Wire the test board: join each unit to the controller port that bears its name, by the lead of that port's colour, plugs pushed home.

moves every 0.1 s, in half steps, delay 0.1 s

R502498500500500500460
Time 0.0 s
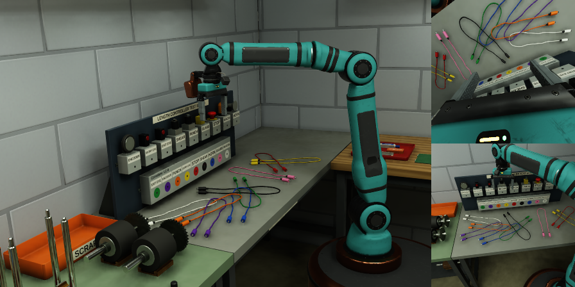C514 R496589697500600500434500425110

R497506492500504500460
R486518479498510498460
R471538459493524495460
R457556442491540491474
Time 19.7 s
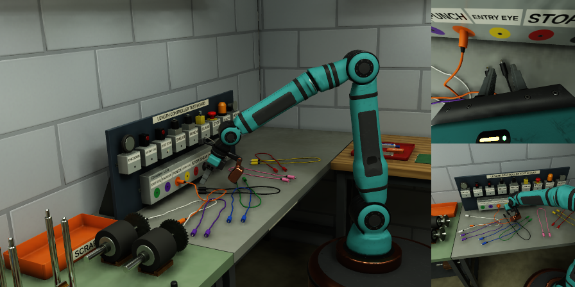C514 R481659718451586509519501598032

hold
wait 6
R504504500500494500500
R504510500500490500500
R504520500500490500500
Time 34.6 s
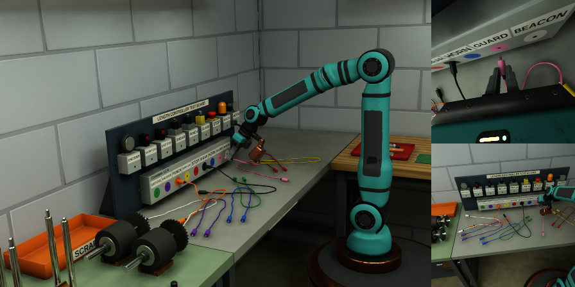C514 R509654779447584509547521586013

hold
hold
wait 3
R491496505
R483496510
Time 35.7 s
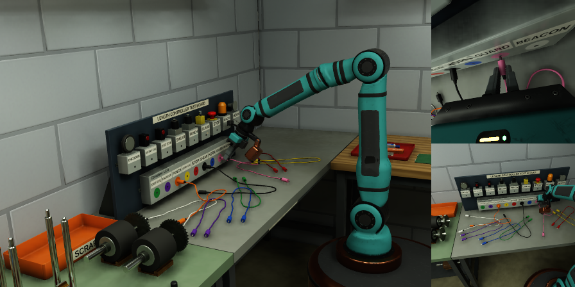C514 R506654781447584509548521585013

R485496508
R485496508
R487496508
hold
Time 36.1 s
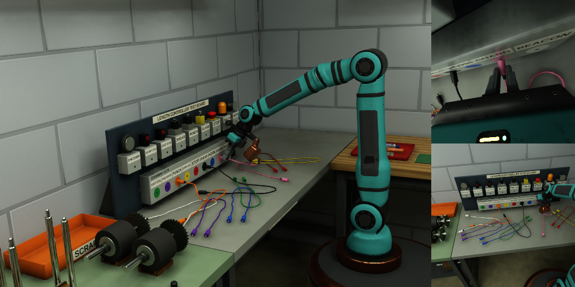C514 R504654782448585509548521585013

R498498500
R502498498
hold
hold
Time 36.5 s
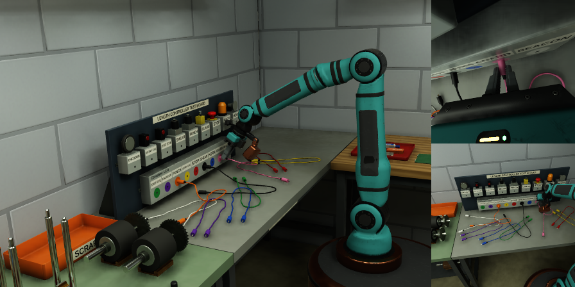C514 R504654782447584509548521585013

hold
R502498498500500500519
hold
hold
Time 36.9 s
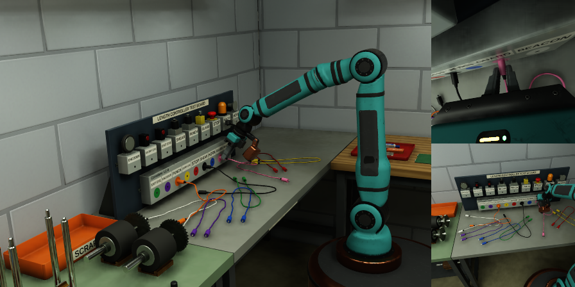C514 R504654782447584509548521585025

hold
R509488493500498500500
R520474480500492500500
R519460452502482500500
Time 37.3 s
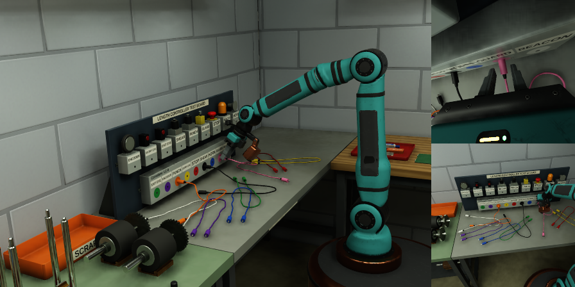C514 R504653782447584509547521586032

R507458415504470500500
R485468383504460498500
R466482361504454498500
R455492350504452500500
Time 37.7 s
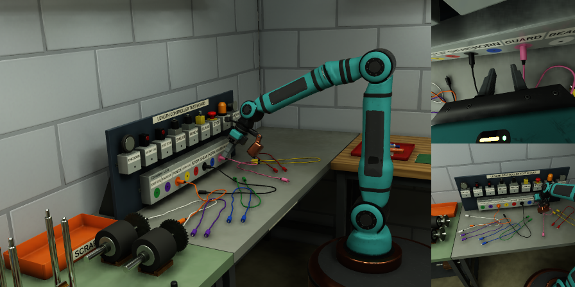C514 R504647767447585501531518593032

R452498344504450500500
R456502342504450500500
R460502341504448500500
R462504341504448502500
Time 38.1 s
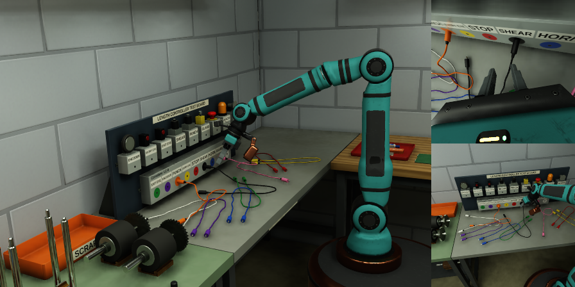C514 R496647740449585488503515599032

R464504341504448502500
R466508341504448502500
R468508341504448502500
R468510341504448502500
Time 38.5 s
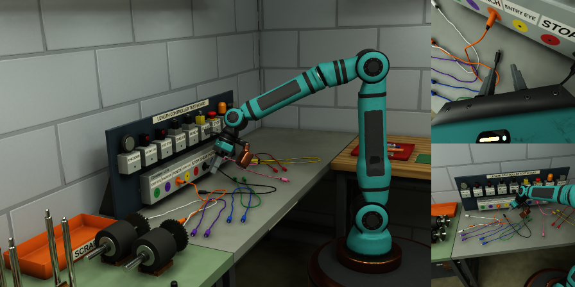C514 R489649709455586475469511594032

R466510343504450502500
R464510343502450504500
R462512343502450504500
R462510343502448504500
